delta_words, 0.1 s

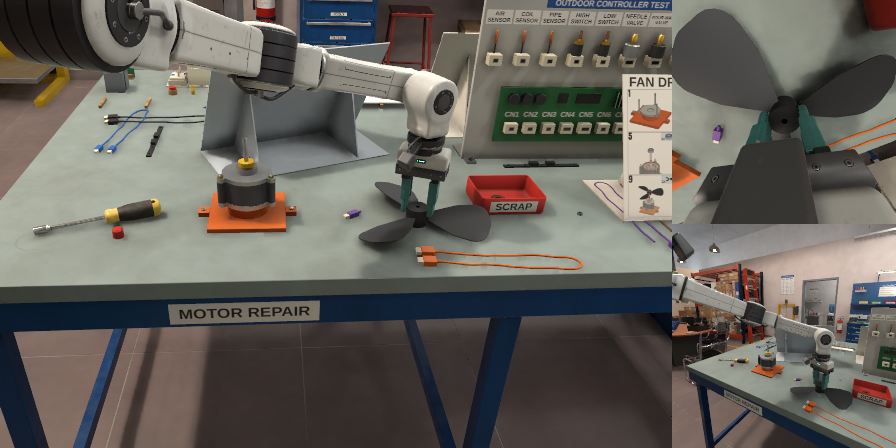R 184 562 1034, 0 100 0, 95 0 -32, 40. Base. Camera 1479, 2 51 86, 100 -4 0

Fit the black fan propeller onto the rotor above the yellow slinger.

R up 22 tipaway 0 close 10 B500500500
